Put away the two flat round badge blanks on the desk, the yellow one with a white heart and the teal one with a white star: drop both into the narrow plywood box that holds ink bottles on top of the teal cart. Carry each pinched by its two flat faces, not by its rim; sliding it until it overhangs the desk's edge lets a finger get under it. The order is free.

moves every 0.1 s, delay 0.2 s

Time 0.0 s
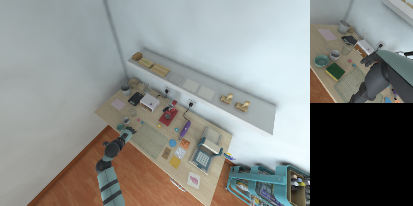C557 R447700302498600504531497595096t515488623i526605624m505606625r484606622l460602603e467649200 E536558

hold
E491500
E467499
E435499
E402498
E379498
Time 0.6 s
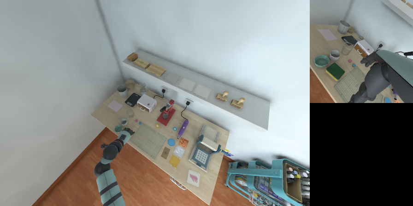C557 R442700298498600504523497597096t515488623i526605624m505606625r484606622l460602603e470649198 E532558

E369498
E374498
E393498
E425499
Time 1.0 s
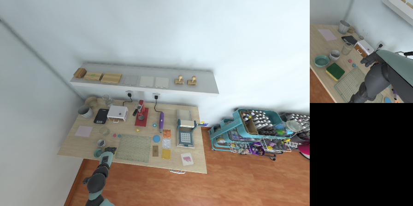C557 R418700261496600502472497596096t515488623i526605624m505606625r484606622l460602603e492649188 E502558

hold
hold
hold
hold
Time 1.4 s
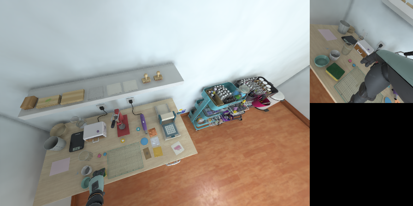C556 R414701233496600501443497582096t515488623i526605624m505606625r484606622l460602603e507649187 E483557

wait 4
Rr501494501l500499500
Rr503467498l504483506
Rr505439474l510452499
Rr504444453l513438474
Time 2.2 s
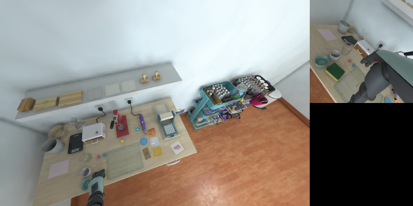C556 R414701232496600501442497582096t515488623i526605624m505606625r484603622l461601604e508649188 E483557

Rr502468449l508456454
Rr500492468l503482458
hold
Rr500500496l500500493
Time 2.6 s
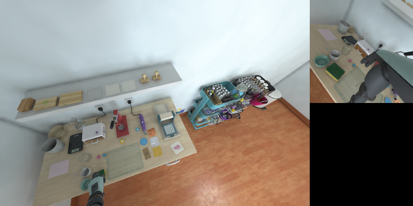C556 R414701232496600501442497582096t515488623i526605624m505606625r489540574l473537573e508649188 E483557

B498503500
B493513500
B486527500
B480538500
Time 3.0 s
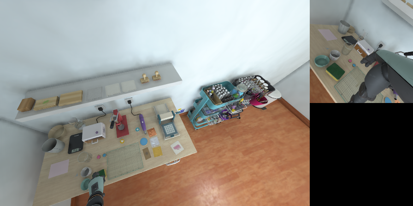C556 R415701233496600501442497581096t515488623i526605624m505606625r489540567l473537560e508649188 E483557

B477542499
B479539499
B483530500
B491517500
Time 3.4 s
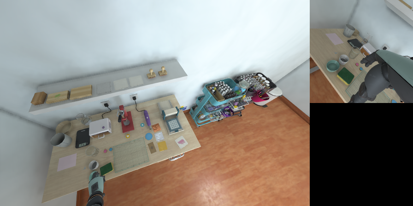C556 R414701232495600501442497582096t515488623i526605624m505606625r489540567l473537560e510649189 E483557

hold
hold
hold
hold
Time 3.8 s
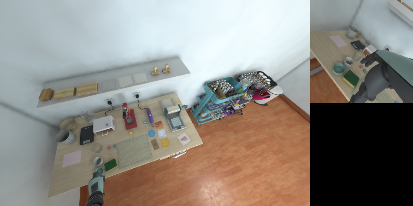C556 R414701233496600501442497582096t515488623i526605624m505606625r489540567l473537560e508649187 E483557

hold
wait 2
R501499503
R502498508502501501500
R504497514503502502500
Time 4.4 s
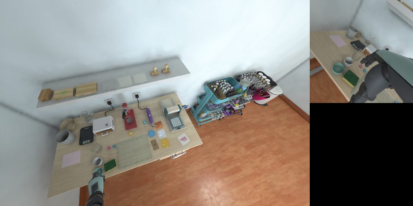C556 R414701233496600501442497582096t515488623i526605624m505606625r489540567l473537560e508649188 E483557

R506495519503502503500
R508492525505502503500
R510491529506503503500
R512490532507503504500
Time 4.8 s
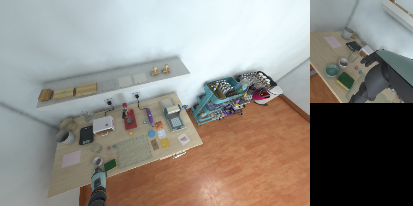C556 R417699240492600505445491583096t515488623i526605624m505606625r489540567l473537560e510649188 E483557

R515488535508503505500
R519485536508504505500
R522484537509505505500
R524482538510505506500
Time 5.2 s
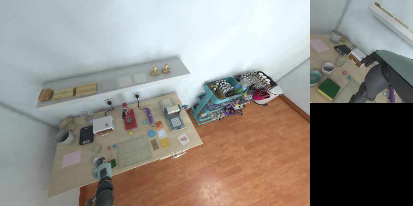C556 R422693255487598517449479584096t515488623i526605624m505606625r489540567l473537560e514649187 E483557

R527480537511505506500
R530478535512505506500
R532477532512505506500
R533476529512505505500
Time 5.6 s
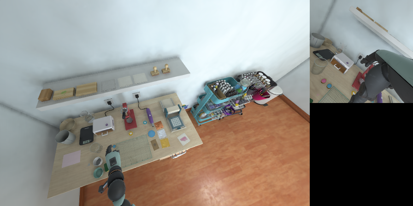C556 R434685272481592533458462583096t515488623i526605624m505606625r489540567l473537560e519649184 E483557

R534475526512505505500
R534475522511504505500
R534475518511504505500
R533475515511504504500
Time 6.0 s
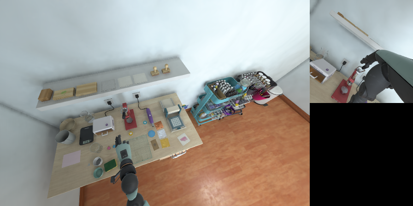C556 R449673286477583550468445577096t515488623i526605624m505606625r489540567l473537560e524648178 E483557

R531475511511504503500
R529476508511504503500
R527478505510504503500
R524480503508503503500
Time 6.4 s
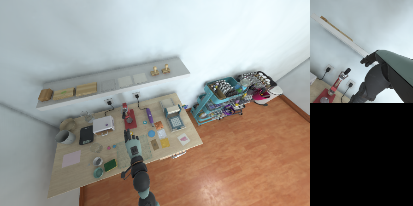C556 R463661292476572565475431568096t515488623i526605624m505606625r489540567l473537560e525647170 E483557

R521482502507502503500
R518484501507502502500
R515487499506502501500
R511490499504502501500
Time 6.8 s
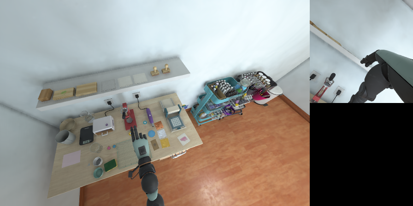C556 R474652293476563574481422560096t515488623i526605624m505606625r489540567l473537560e524646164 E483557

R508492499503501501500
R505495500
R502499500501500500500
R500500500
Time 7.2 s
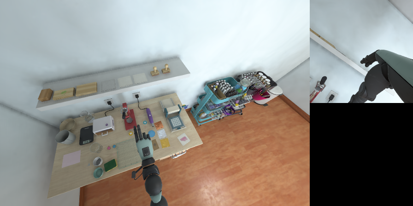C556 R478648293476558578483418555096t515488623i526605624m505606625r489540567l473537560e522645160 E483557

hold
R500500500
hold
R500501500
R500504500e501504500
R500509500e501509500
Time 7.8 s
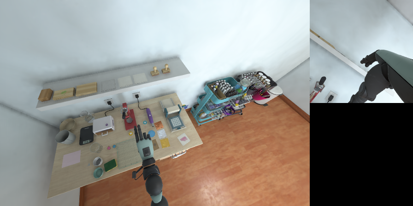C556 R479648293476557578483418555096t515488623i526605624m505606625r489540567l473537560e522645160 E483557

R500513500e500514500
R500516500e500517500
R500520500e501519500
R500523500e501520500
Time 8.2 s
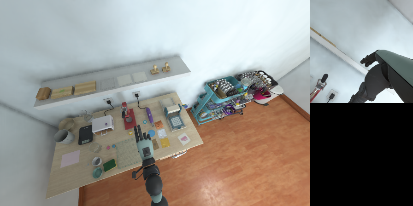C556 R479648293476557578483418555096t515488623i526605624m505606625r489540567l473537560e522644160 E483557

R500525500e500520500
R500522500e500520500
R500519500e500520500
R500519500e500520500
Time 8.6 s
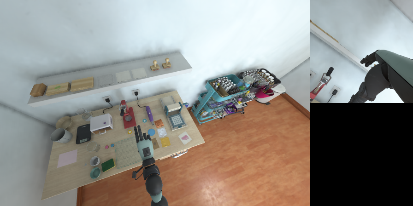C556 R479649293477557578483418555096t515488623i526605624m505606625r489540567l473537560e522644160 E483557

R500520500e500520500
R500520500e500520500
R500519500e500520500
R500520500e501520500
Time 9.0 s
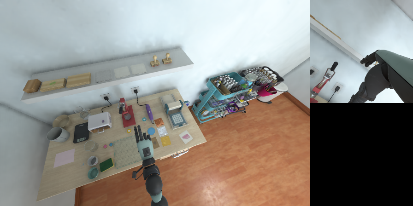C556 R479649293476557578483418555096t515488623i526605624m505606625r489540567l473537560e522644160 E483557

R500519500e501520500
R500520500e500520500
R500520500e500520500
R500520500e500520500
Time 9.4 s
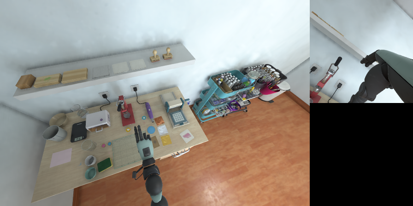C556 R479649293476557579483418555096t515488623i526605624m505606625r489540567l473537560e522644160 E483557

R500520500e500520500
R500519500e500520500
R500519500e500520500
R500520500e500520500
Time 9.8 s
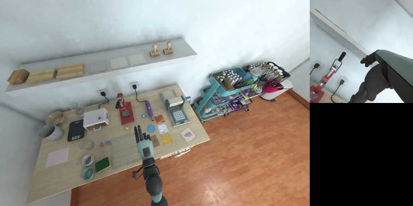C556 R479649293476557578483418555096t515488623i526605624m505606625r489540567l473537560e522644160 E483557

R500521500e500520500
R500520500e500520500
R500519500e500520500
R500519500e500520500
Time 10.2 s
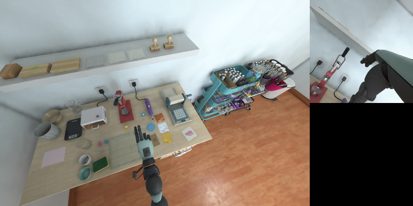C556 R479649293476557578483418555096t515488623i526605624m505606625r489540567l473537560e522644160 E483557

R500520500e500520500
R500519500e500520500
R500520500e500520500
R500520500e501520500
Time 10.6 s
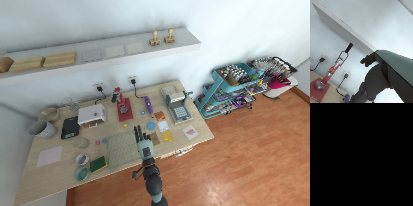C556 R479649293476557578483418555096t515488623i526605624m505606625r489540567l473537560e522644160 E483557

R500518500e500520500
R500514500e500520500
R500511500e500516500
R500507500e500508500
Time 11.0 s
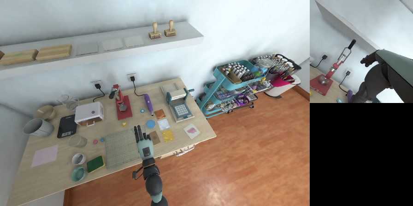C556 R479648293476557579483418555096t515488623i526605624m505606625r489540567l473537560e522644160 E483557

hold
hold
R499505513494505500500
R497510526488509500500
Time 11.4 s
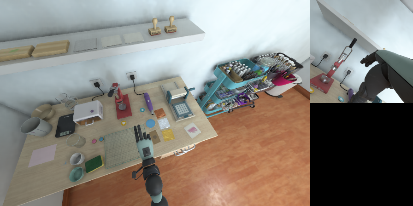C556 R479647293476557579483418555096t515488623i526605624m505606625r489540567l473537560e522645160 E483557

R494510532487510500500
R495511530487510500500
R496511529486510500500
R496510531486511500500
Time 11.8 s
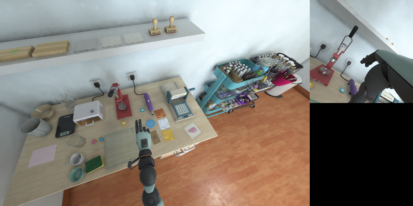C556 R477652304485569571491428569096t515488623i526605624m505606625r489540567l473537560e521647171 E483557

R495510531487511500500
R496511530487510500500
R497511529486510500500
R496511530486510500500
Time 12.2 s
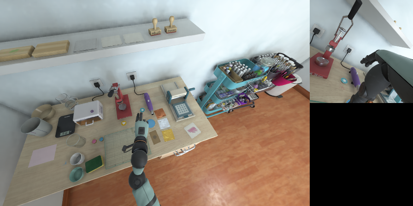C556 R476657317495583556504444583096t515488623i526605624m505606625r489540567l473537560e512649191 E483557

R495511531487510500500
R497511531487510499500
R497511530486510499500
R496512530486510500500
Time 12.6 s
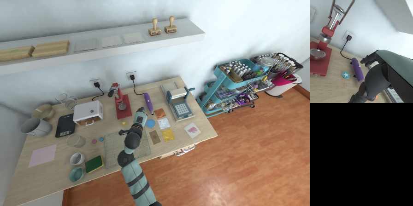C556 R475663330502592538518462591096t515488623i526605624m505606625r489540567l473537560e499644211 E483557

R495513530486508501500
R495515530486506501500
R495519530486504503500
R494521529486501504500
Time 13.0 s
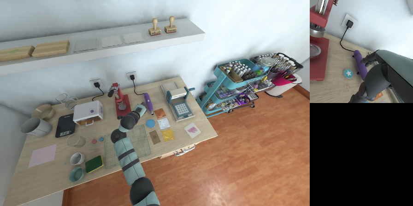C556 R473669342504598517531483594096t515488623i526605624m505606625r489540567l473537560e487633233 E483557

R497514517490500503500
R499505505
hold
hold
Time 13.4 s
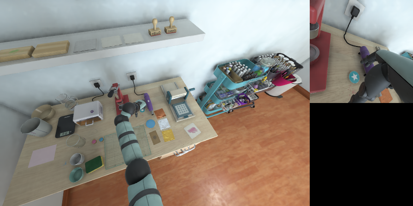C556 R471675352500600500533500594096t515488623i526605624m505606625r489540567l473537560e484618249 E483557

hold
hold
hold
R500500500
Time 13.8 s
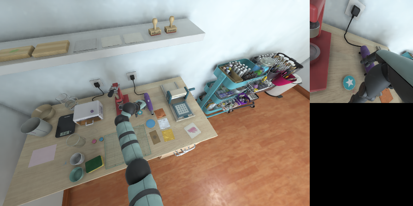C556 R471675351500600500533500594096t515488623i526605624m505606625r489540567l473537560e484618250 E483557

hold
R498501498500495500500t500503501i500497501m500496500
R494502495501488500500t500507501i499493501m500493500
R493504492501484500500t500510501i499490501m500490500
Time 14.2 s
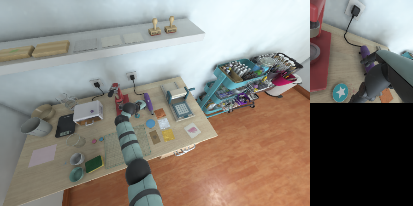C556 R471675351500600500532500595096t515488623i526605624m505606625r489540567l473537560e484619249 E483557

R492504492501482500500t500511501i499489500m500489500
R493504494501482500500t500511500i499490500m500489500
R494505495501482500500t500511500i499490500m500489500
R495508495500487501500t500502500i500499500m500499500
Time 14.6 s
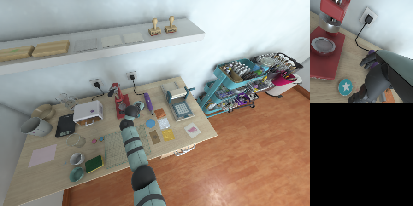C556 R468677348501600501508499600079t515499625i525593626m505594625r489540567l473537560e489626244 E483557

R496512495500494501500t500506500i500497500m500496500r500500498l500500498
R496515496t500502500i500499500r500500499l500500499
R498516498t500504500i500496500m500495500l500500501
R500514500t500499500i500501500m500499500r500500501l500500501
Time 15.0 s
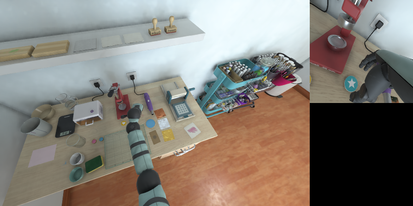C556 R465681346500600502492498600066t515507625i524588626m505588625r489540566l473537559e494630240 E483557

R500513500t500504500i500499500m500498500r500500499
R500509500t500501500r500500501
R500504500i500500499
Rt500505500i500497500m500496500r500500499l500500498
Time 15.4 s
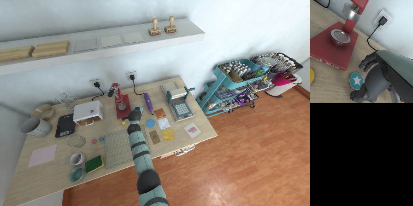C556 R465688346500600502492498600061t515509625i524586626m505585625r489540565l473537560e494630240 E483557

Rt499500500i500498500m500499500r500500501l500501500
Rm500501500r500500501l500500501
R500502500t500498500m500502500r500500501l500500501
R500504500m500501500
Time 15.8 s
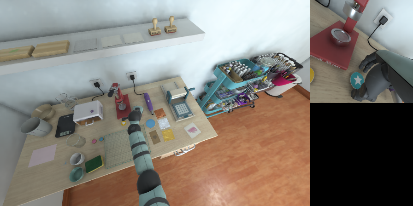C556 R465688346500600502492498600056t515512625i524584626m505582625r489540566l473538559e494630240 E483557

R500504500
hold
hold
R500501497t501502500i500498500m500498500
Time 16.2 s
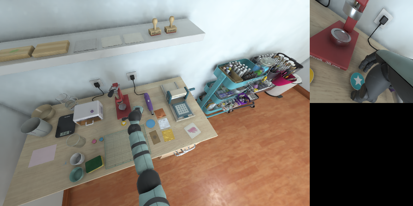C556 R465689346500600502492498600059t514509624i524583626m505584625r489540566l473538560e494630240 E483557

R500499497t501505500i499495500m500494500
R499499498t500508500i499491500m500491500
Rt500510500i499490500m500489500
R500499499t500511500i499489500m500489500
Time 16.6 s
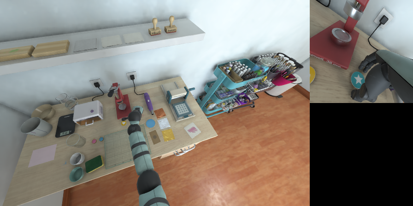C556 R465688345500600501492499600053t515512624i524580626m505580625r489540566l473538560e494630240 E483557

R501500497t500510500i499489500m500489500
R501500496t500503500i500497500m500498500
R500501495t500502499i500499499m500500499r500500499l500500499
R500502494t501508498i500495499m500495498r500500497l500500497
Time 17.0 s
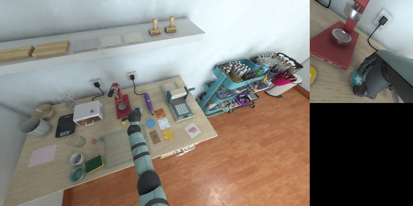C556 R465688345500600502492498600030t515522625i522568626m505568626r489540566l473538560e494631239 E483557

R501502493
R501502493r500500497
R501502491499499500500r500500497l500500498
R503501487494495499500r500500497l500500498
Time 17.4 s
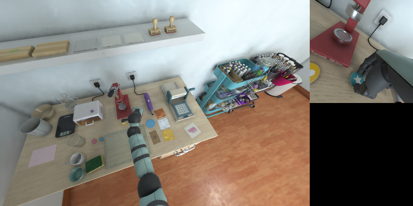C556 R465688343500600502492498600025t515526624i522566625m505567625r489540564l473538557e495632237 E483557

R504500484489490497500r500500497l500500498
R505500483487487497500r500500497l500500498
R505500481487487498500
R507500478491492498500
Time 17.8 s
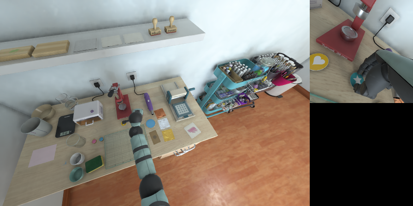C556 R466687337502600492482509598025t515526624i522565625m505566625r489540560l473538555e496633236 E483557

R508501475497497499500r500501499l500501499
R506501476504499502500
R507501479509500503500
R507501480512500504500r500501499l500501499
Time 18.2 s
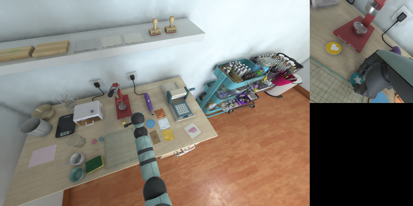C556 R469687327505599484472517594025t515526624i522565625m505566625r488541558l473538553e500636233 E483557

R505501481512500504500
R504502488508500503500
R501502497503500501500
hold
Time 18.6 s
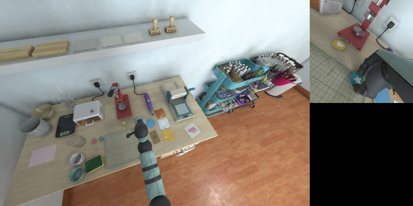C557 R471686319500600501472499596025t515526624i522565625m505566625r488542557l472539552e505644217 E483557

hold
R500501500499500500500i500498499
Rt500502500i500501500m500500499r500500502l500500501
R499502500499500499500t500495500i501508500m500507500r500499505l500499504
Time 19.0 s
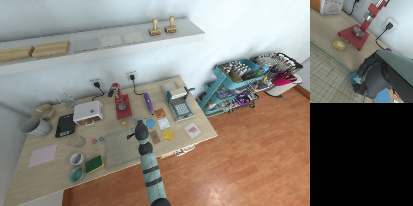C556 R471687319499600502471498596025t515526624i522565625m505566625r488542557l472539552e506645214 E483557

R499501500498500499500t500491500i501512500m500511500r500498508l500500506
R499502500t500489500i501513500m500511500l500499505
R500501500498501499500t500491500m500506500r500499504l500499504
Ri500503500
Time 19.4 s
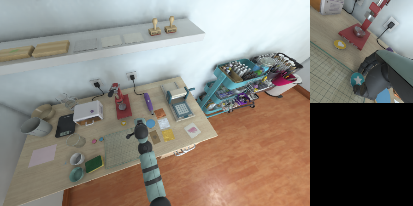C556 R471687319500600499471501596038t515521624i523573625m505574625r489540563l473539557e506644216 E483557

R499499500499500500500t500499500r500500501
R503501492i500499500
R506501482t500502500
R510501466
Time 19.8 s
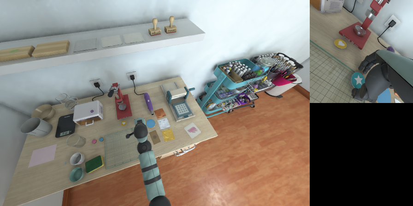C556 R471687318501600497472503596048t515514624i523578625m505578625r489540566l473538560e505644216 E483557

R513501455
R515501449
R515500449
R515500449
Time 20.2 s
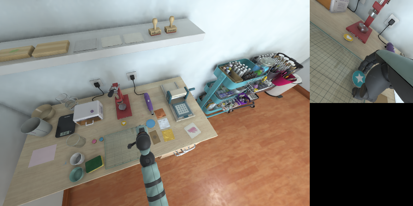C556 R476687302501600497472503596046t515516624i523578625m505578625r489540566l473538560e509647203 E483557

R515501451
R512501461
R508500474
R503500489
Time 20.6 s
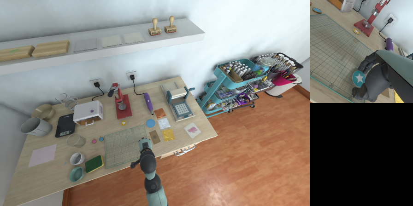C557 R482687280501600497472503596046t515516624i523578625m505578625r489540566l473538560e516649181 E483557

R501500497
hold
hold
R502501492
